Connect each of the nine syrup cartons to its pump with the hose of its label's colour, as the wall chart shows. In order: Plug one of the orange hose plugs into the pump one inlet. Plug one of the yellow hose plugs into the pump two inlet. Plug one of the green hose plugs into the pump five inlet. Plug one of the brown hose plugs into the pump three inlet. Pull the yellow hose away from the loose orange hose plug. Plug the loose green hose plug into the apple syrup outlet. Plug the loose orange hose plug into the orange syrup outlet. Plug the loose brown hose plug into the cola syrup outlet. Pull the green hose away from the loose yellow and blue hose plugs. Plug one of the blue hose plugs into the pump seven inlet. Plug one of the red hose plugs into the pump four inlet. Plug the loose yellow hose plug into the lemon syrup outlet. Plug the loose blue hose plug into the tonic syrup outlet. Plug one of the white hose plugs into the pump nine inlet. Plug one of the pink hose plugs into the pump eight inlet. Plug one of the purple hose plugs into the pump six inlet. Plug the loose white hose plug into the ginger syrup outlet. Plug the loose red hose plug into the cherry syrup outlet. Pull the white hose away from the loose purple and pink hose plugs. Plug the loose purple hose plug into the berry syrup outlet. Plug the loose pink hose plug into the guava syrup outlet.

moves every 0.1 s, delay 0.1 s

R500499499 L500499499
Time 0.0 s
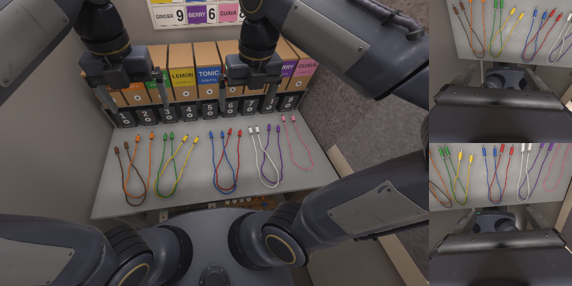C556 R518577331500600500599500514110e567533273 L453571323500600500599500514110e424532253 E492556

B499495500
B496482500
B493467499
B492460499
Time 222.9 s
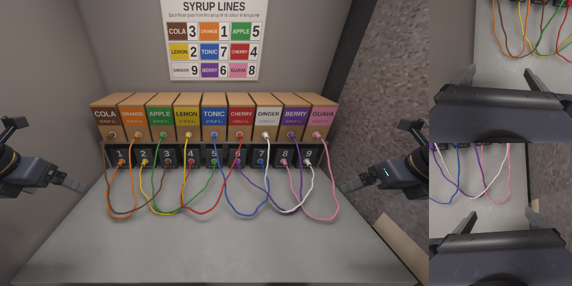C531 R594579322500590544600500500110e569544225 L402578323500591542600500499110e407553225 E500531

hold
hold
hold
hold
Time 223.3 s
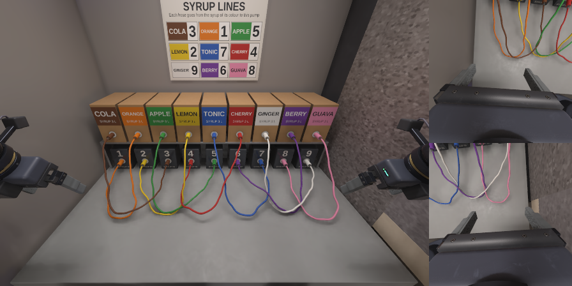C531 R594579322500590544600500500110e569544225 L402578323500591542600500499110e407553225 E500531

hold
hold
hold
hold
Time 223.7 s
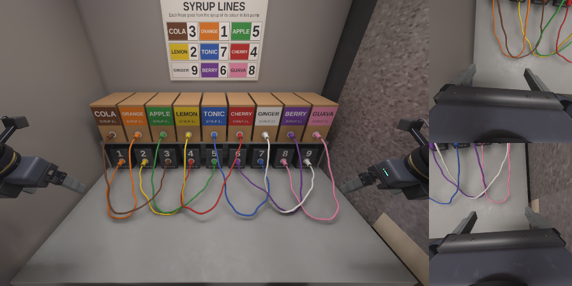C531 R594579322500590544600500500110e569544225 L402578323500591542600500499110e407553225 E500531

done
